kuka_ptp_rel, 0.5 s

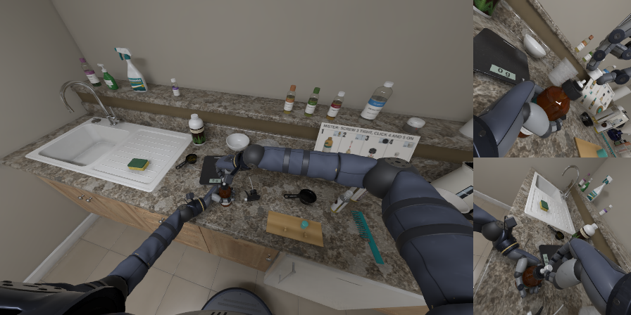R joints 79 15 -96 91 62 -42 27, 516 116 1101, 3 8 -100, 50 86 8, 3, tips 16 34 124, 16 58 125, 7 45 62, -10 43 56, -22 42 51. L joints 4 21 -22 77 124 -32 -20, 522 84 979, 10 -99 -11, -99 -11 5, 19, tips 15 -21 123, 21 -58 124, 4 -52 124, -12 -60 121, -27 -74 109. Torso joints 902. Base. Head 8 45. Camera 130 12 1617, 70 10 -71, 14 -99 0

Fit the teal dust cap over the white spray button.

R: PTP_REL {A1 -1.35, A2 0.20, A3 -0.18, A4 -0.41, A5 -1.08, A6 1.34, A7 -0.01}
R: GRIP(0.4)
L: GRIP(4.1)
